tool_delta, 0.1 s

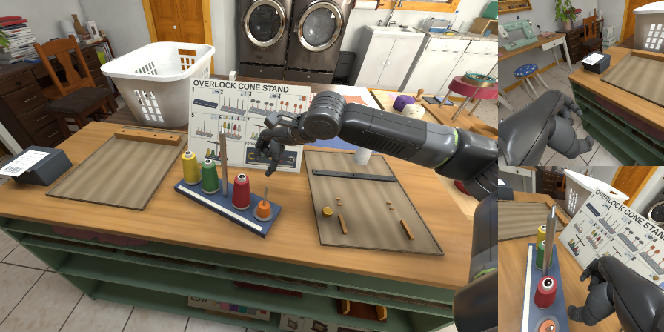R 51 379 444, -24 97 -11, -41 0 91, 33, tips 15 14 124, 15 79 126, 6 44 74, -10 40 66, -21 40 59. L -523 403 169, 29 88 37, 79 0 -62, 26, tips 15 -19 124, 15 -75 126, 7 -43 74, -10 -41 66, -21 -39 60. Base. Head -22 36. Camera 1336, 2 66 75, 100 -3 0

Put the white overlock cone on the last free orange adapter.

R451503477496500515499t500500500i500500500m500499499r500500500l500499500 L500500500500500500501t500500500i500500500m500500499r500500500l500500500 B500500500
